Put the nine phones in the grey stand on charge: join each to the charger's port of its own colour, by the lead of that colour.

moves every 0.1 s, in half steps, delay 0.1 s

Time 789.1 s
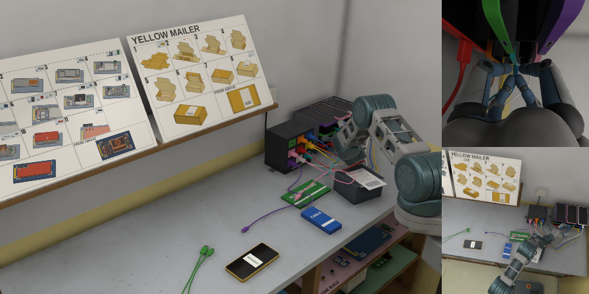C528 R626690641522513597571430493012t500478657i522500657m500509655r489500657e609626538

hold
hold
hold
hold
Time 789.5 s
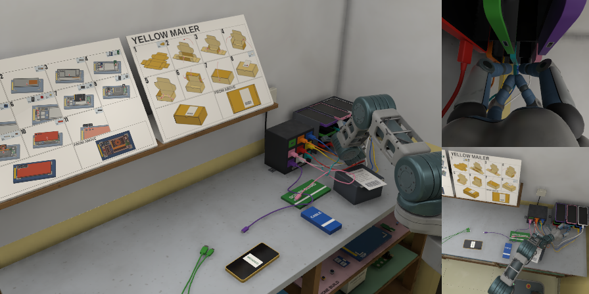C528 R626690641523513597571430493012t500478657i522500657m500509655r489500657e608626538

hold
R493502507
R491502508
R487502509
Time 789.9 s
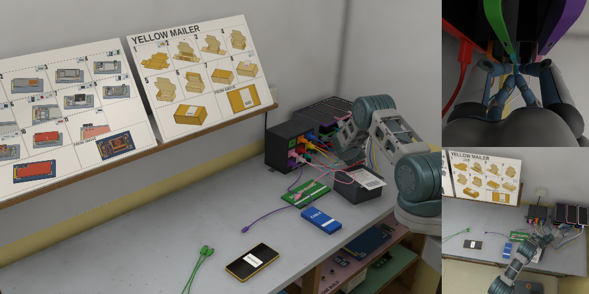C528 R626691641523513597571430493012t500478657i522500657m500509655r489500657e608626538

R487502509
R487502509
hold
R487500509
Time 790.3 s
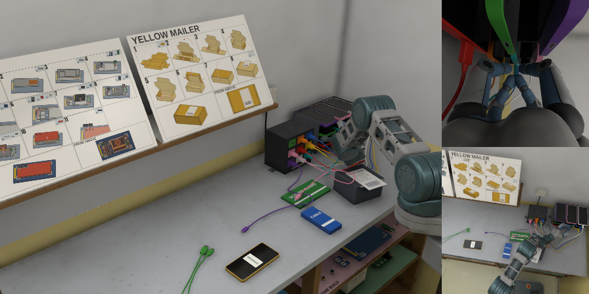C528 R626691641523514596571430493012t500478657i522500657m500509655r489500657e608626538

hold
hold
R485500510
R484500512
